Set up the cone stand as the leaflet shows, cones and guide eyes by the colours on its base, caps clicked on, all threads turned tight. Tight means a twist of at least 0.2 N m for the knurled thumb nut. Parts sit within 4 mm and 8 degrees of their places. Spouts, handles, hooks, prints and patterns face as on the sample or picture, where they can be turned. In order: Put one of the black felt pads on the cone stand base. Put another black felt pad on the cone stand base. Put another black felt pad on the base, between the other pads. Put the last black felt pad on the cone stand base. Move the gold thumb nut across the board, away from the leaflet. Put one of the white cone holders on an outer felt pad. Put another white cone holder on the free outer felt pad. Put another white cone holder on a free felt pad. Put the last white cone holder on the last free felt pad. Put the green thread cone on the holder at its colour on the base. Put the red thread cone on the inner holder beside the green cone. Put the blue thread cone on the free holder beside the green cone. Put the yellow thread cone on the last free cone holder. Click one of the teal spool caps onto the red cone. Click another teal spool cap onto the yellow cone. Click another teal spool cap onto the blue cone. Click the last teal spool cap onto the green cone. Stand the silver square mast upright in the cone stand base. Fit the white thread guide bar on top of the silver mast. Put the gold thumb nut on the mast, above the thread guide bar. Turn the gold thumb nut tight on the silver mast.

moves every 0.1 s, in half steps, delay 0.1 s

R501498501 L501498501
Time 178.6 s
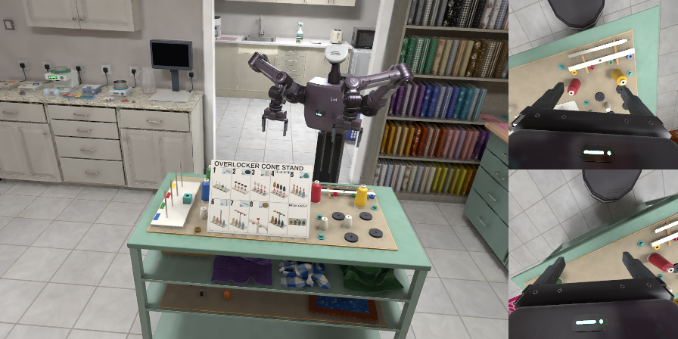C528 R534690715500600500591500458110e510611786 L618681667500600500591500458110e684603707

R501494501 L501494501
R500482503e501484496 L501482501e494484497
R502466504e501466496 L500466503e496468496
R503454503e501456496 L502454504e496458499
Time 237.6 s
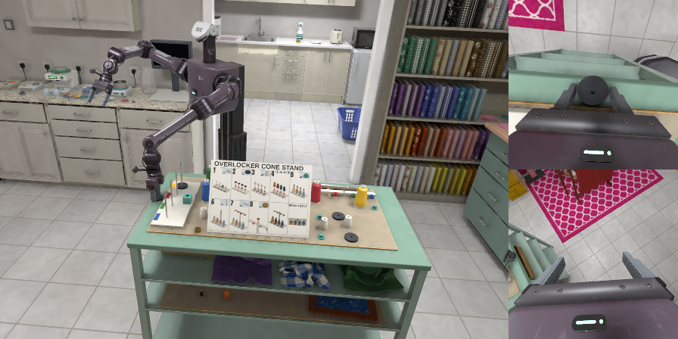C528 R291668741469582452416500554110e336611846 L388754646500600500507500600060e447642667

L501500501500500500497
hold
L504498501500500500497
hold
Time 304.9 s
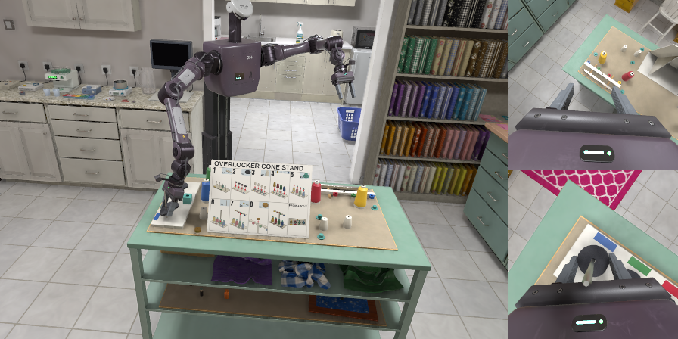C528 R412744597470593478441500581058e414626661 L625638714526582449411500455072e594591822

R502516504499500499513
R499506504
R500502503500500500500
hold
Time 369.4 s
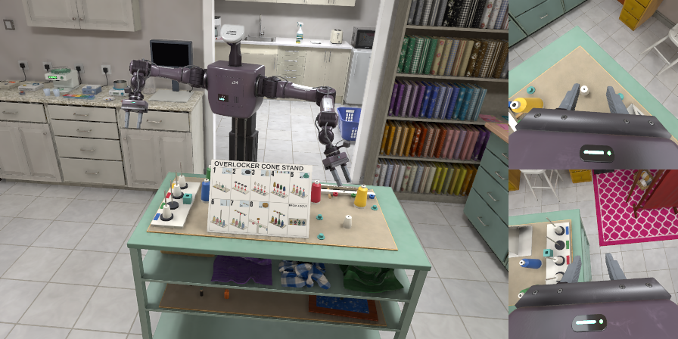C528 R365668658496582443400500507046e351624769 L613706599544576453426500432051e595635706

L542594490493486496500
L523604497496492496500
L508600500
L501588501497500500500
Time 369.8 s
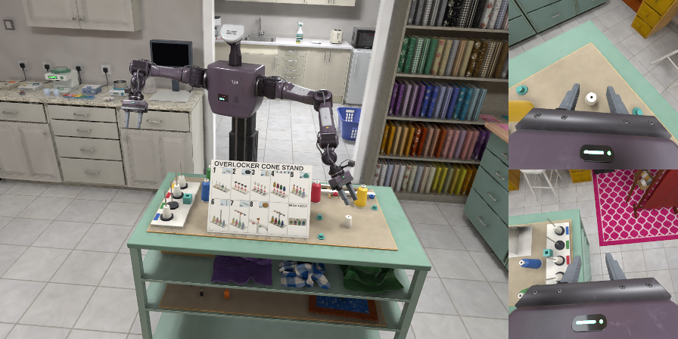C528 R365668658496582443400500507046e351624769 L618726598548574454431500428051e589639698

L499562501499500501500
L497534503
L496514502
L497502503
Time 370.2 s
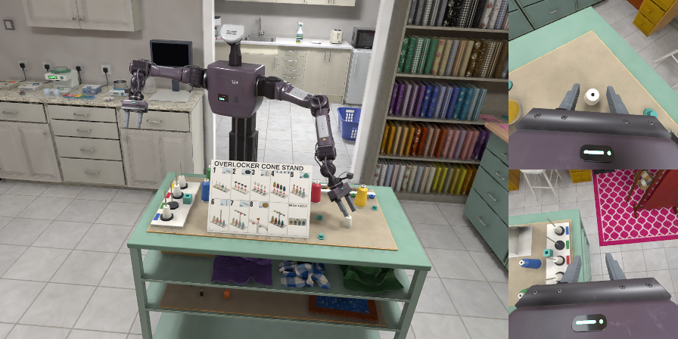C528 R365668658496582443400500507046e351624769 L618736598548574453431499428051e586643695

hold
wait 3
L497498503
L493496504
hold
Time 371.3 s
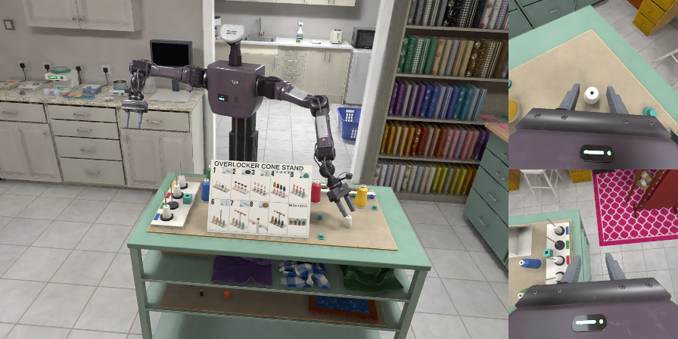C528 R365668658496582443400500507046e351624769 L617736598548574453431499428051e586643695

L499526504501500499500
L500538503
L499534501
L497522503
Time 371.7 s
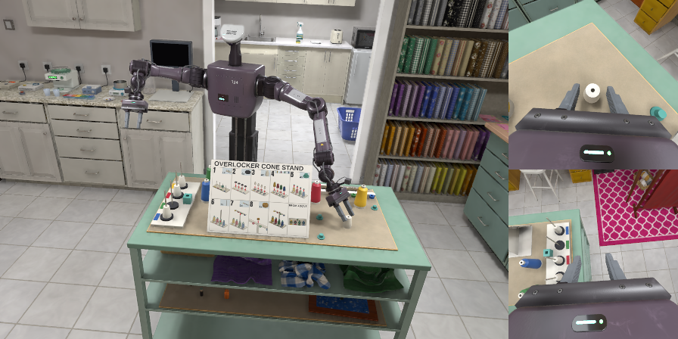C528 R365668658496582443400500507046e351624769 L617744598548575454431500428051e583647692

L499508504
hold
hold
L500496503499500499476
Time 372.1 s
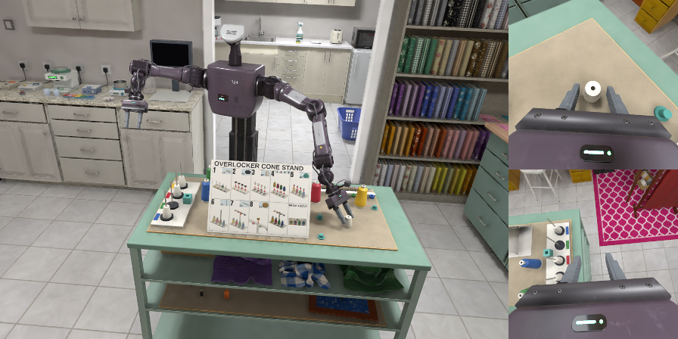C528 R365668659496582443400500507046e351624769 L617745598548574454431500428051e583648692

hold
hold
hold
hold
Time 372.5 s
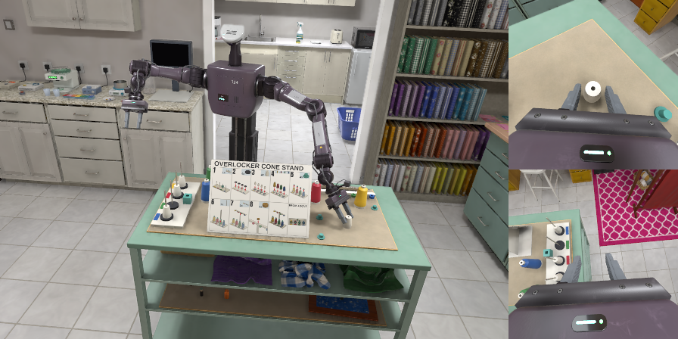C528 R365668658496582443400500507046e351624769 L618745598549574453431500428032e583648692

hold
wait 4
L497480503
L497460503
L497432503
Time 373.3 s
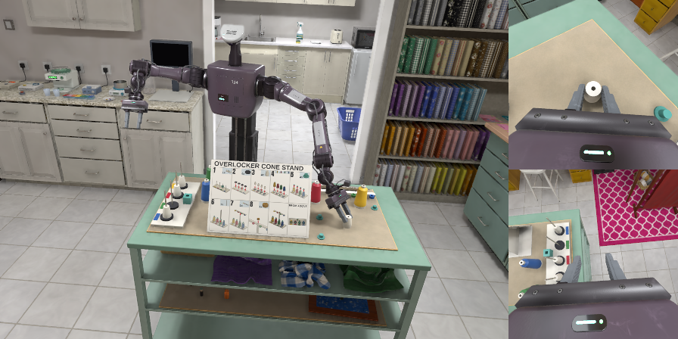C528 R365668658496582443400500507046e351624769 L617741598549574453431500428031e584645693

L497408503e525460521
L494394503
L493392504501502501500
L490392504
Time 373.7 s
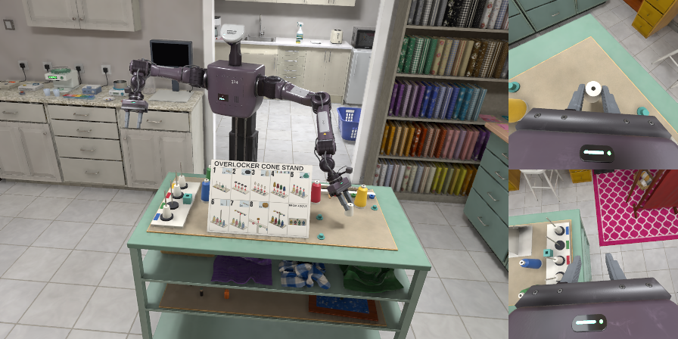C528 R365668659496582443400500507046e351623769 L616720598548574453430500429031e591637700

L483394503500504500500
L466398504500508503500
L449404504502512504500
L432416507502516504500
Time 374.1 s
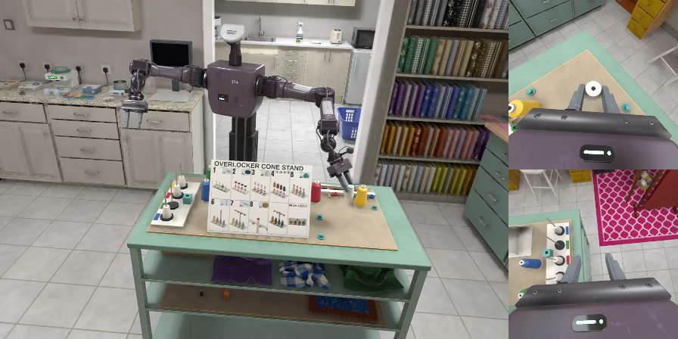C528 R365668658496582443400500507046e351623769 L611700598544575451427499432031e595634706

L421426510502520504500
L417428509502522504500
L414430509503522506500
L411434509503522506500
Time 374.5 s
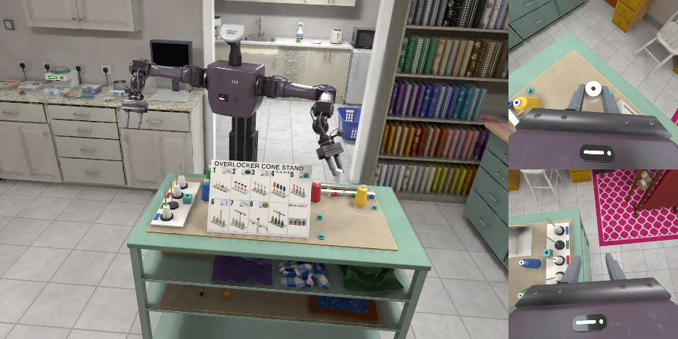C528 R365668659496582443400500507046e351623769 L594683600534577446417497444031e596632708

L405440509503524506500
L398458511503526506500
L391478513502528507500e488486486
L389490513500530506500e488484483
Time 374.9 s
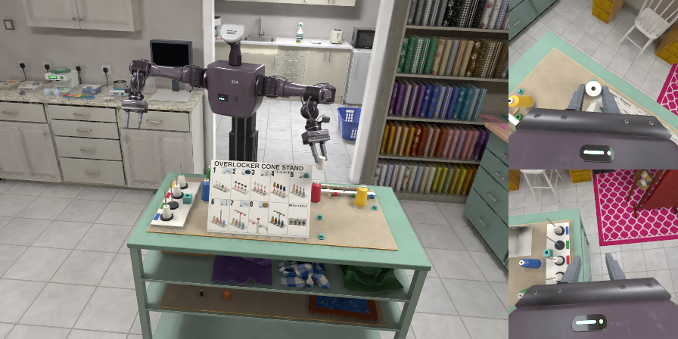C528 R365668658496582443400500507046e351624769 L573673602520579442408495461031e594630705

L387494514500530506500
L389498516502530504500
L390498514502530504500
L389498516500532503500
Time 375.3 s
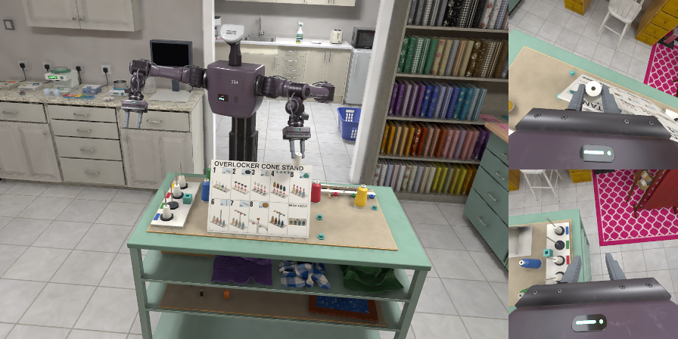C528 R365668659496582443400500507046e351624769 L548672604504580440402492482031e591628701

L387496514499532504500
L389498516499530504500
L389498516499530501500e469484468
L391496515499530501500
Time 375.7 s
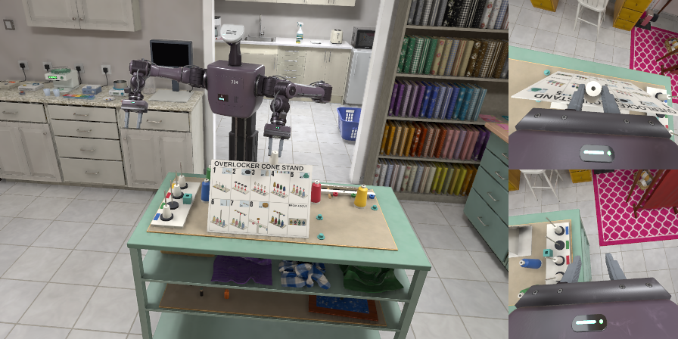C528 R365668659496582443400500507046e351624769 L523672606488580441401489506031e586626695

L390494514497530503500
L390498517497530503500
L391498515497530500500
L391498515497530500500
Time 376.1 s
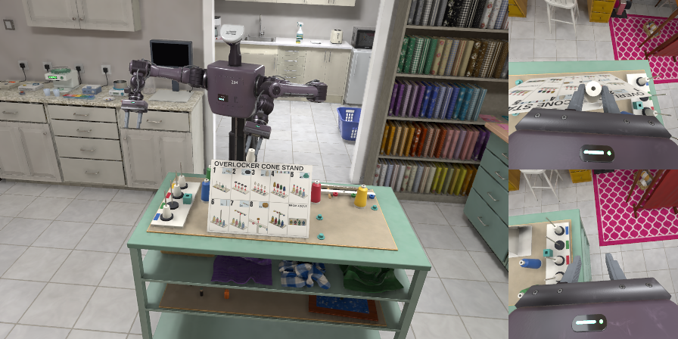C528 R364668659496582443400500507046e351624769 L498671609474578444405489529031e577623687

L390498517496530502500e448488465
L393498517496530502500e445486467
L393498517494530500500
L393498517494530500500
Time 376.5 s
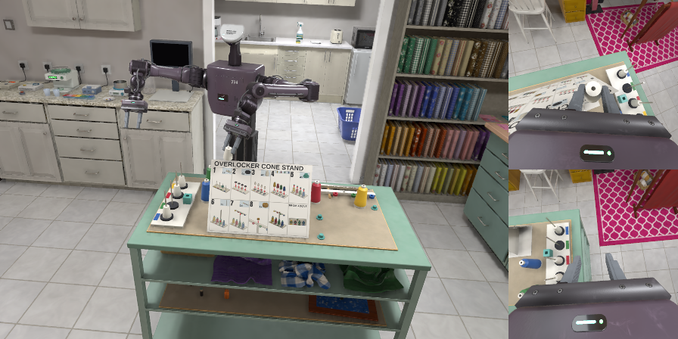C528 R364668659496582443400500507046e351624769 L471672612460577450416491553031e566621680

L393498517496530499500
L396508517496530499500
L399520517494528500500
L406538515494526500500
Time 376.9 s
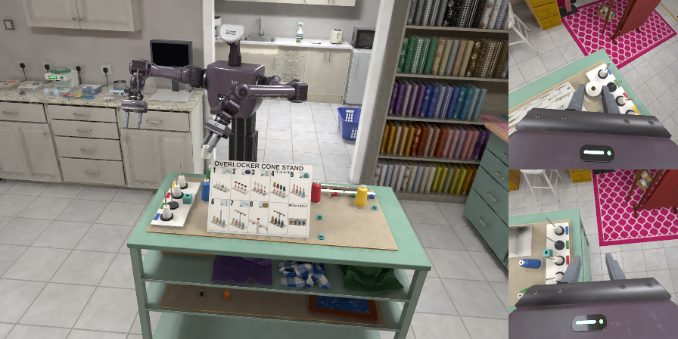C528 R364668659496582443400500507046e351624769 L450673615452576457428493569031e551621673

L413552514494524500500e432518482
L417560515494524500500
L417560515494524500500
L417560515496524499500
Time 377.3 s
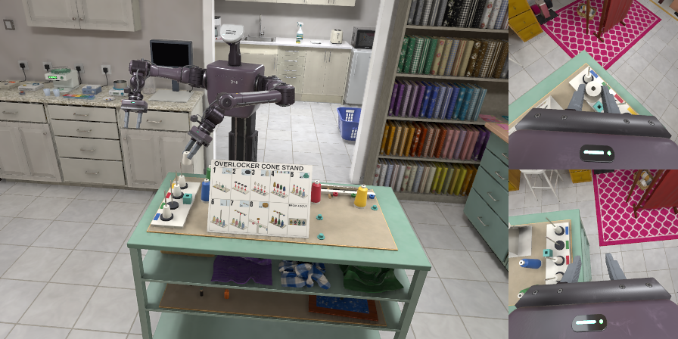C528 R364668659496582443400500507046e351624770 L429685618445575464442497582031e536626670

L421560513496522499500
L444560510496516499500
L469556506497510500500
L492538503
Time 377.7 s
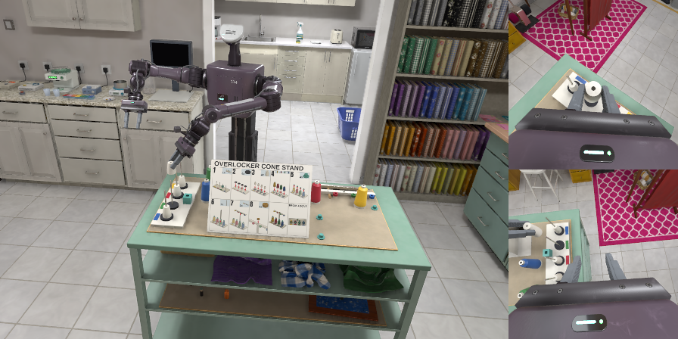C528 R364668659496582443400500507046e351624770 L413699620441575470455500589031e523633670

L501518501
hold
L503500503
hold
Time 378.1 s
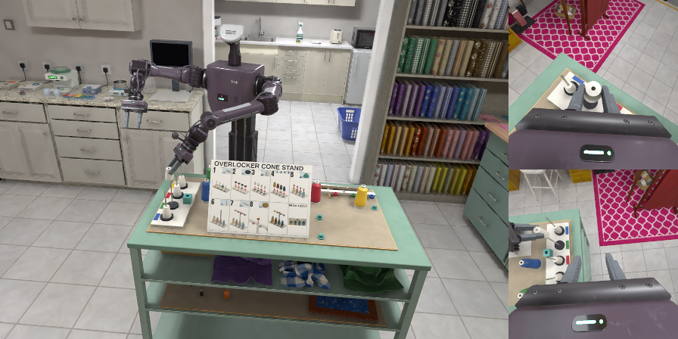C528 R364668659496582443400500507046e351623769 L413703620440575471456500590031e522634670

hold
L504498501
hold
L507498501
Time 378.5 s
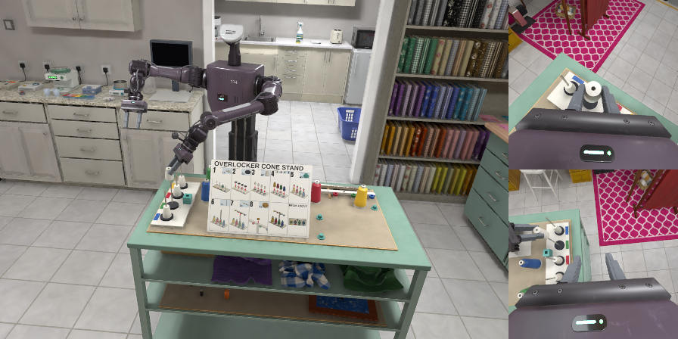C528 R364668659496582443400500507046e351624769 L412703620440575471456500590031e522634670

L510498501
hold
hold
hold
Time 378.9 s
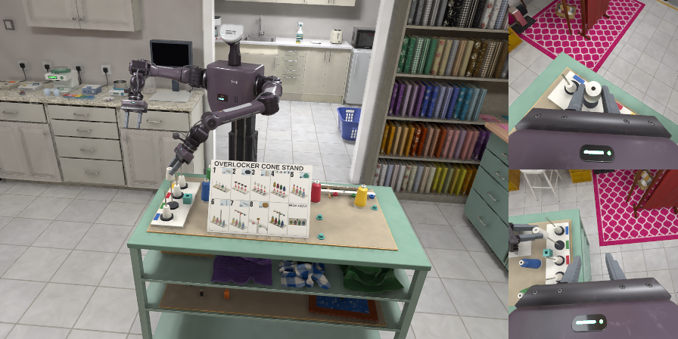C528 R364668659496582443400500507046e351624769 L413703620440575471456500590031e523634670

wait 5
L503504503499500501500
L503510506
L504516504
L503522503
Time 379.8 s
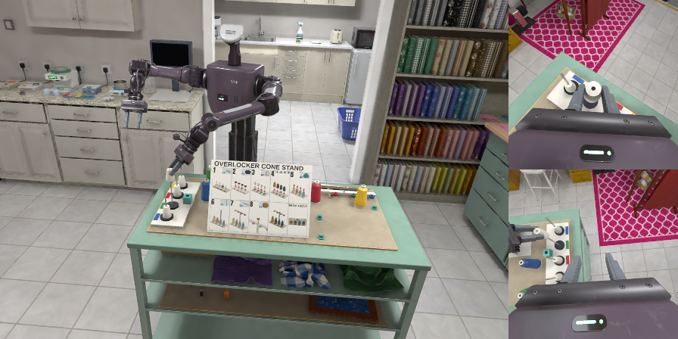C528 R364668659496582443400500507046e351624769 L413705620440574470455500590031e523636670

L503536503
L503552500
L503564500
L503570503
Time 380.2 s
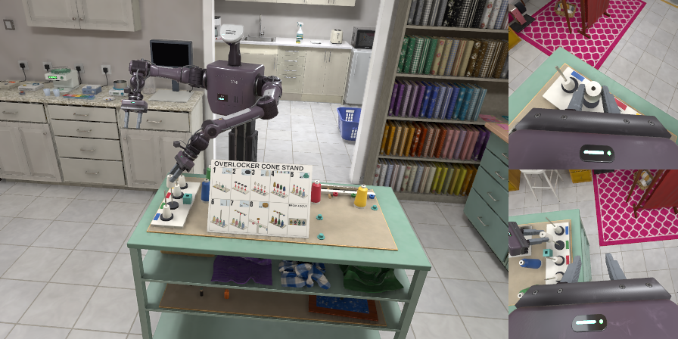C528 R364668659496582443400500507046e351624769 L413719620440574470456500590031e522642670

L503574503
L504572501
L504564501
L503554503
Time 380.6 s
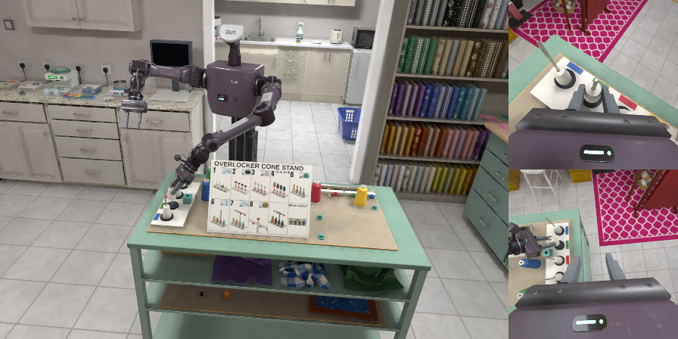C528 R364668659496582443400500507046e351624769 L413734620440574470456500590031e518650672

L503536503
L501520501500500500515
L504508501
L504500501
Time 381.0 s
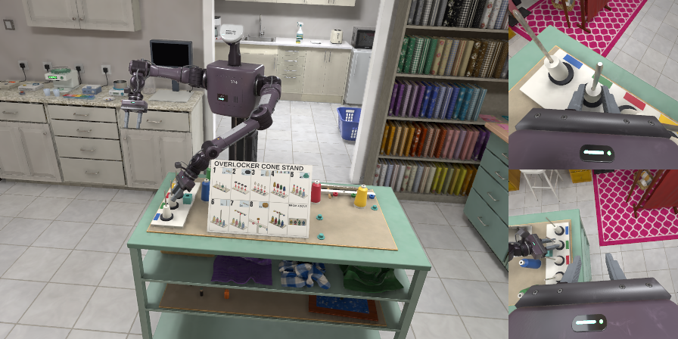C528 R364668659496582443400500507046e351623769 L413739620440574470456500590031e516654673

hold
hold
hold
hold
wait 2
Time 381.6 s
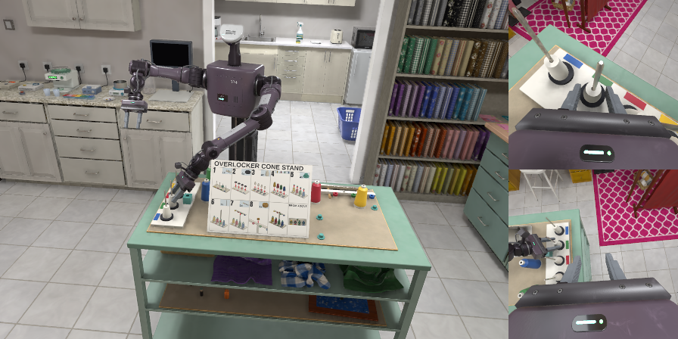C528 R364668659496582443400500507046e351624769 L413739620440574470456500590046e516654673

hold
L501498501
hold
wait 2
L503482503
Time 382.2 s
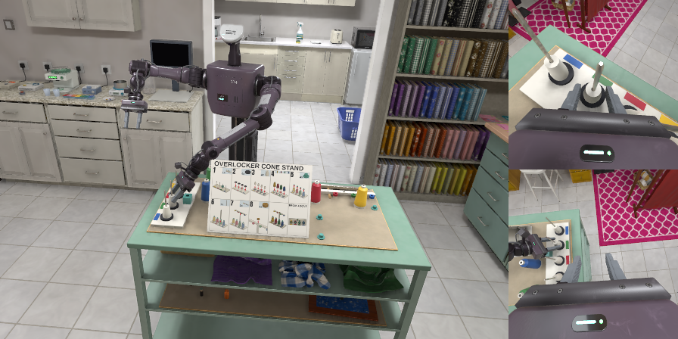C528 R364668659496582443400500507046e351624769 L413739620440574470456500590046e516654673

L503462503
L503436500
L503414503
L506400508500502500500e517442488
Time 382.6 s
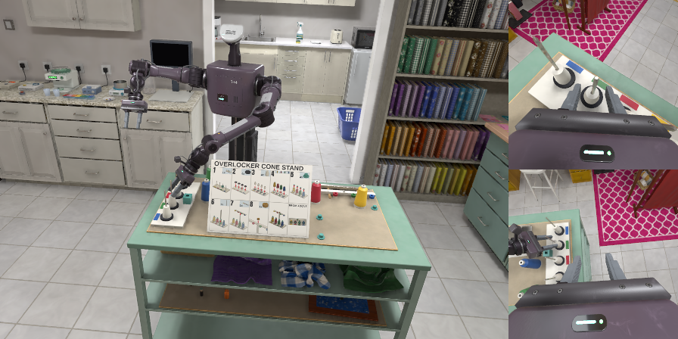C528 R364668659496582443400500507046e351624769 L413726620440574470456500590046e520647671

L513402518500504500500
L528416537500510500500
L544438561500516500519
L556470578500520500500
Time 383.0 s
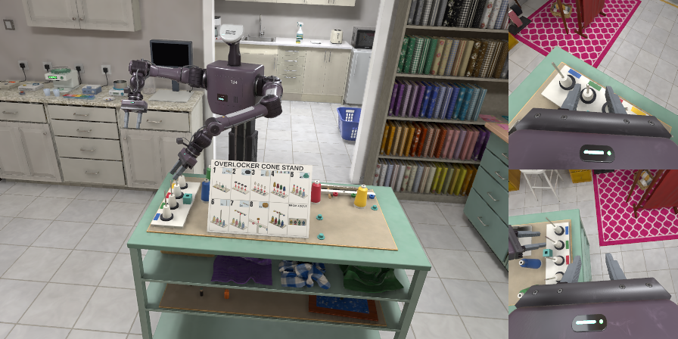C528 R364668659496582443400500507046e351624769 L420707630438574475464501593046e531635669

L559494586500522500500
L562506589500522500500
L562510589500522500500
L560510590501524499500
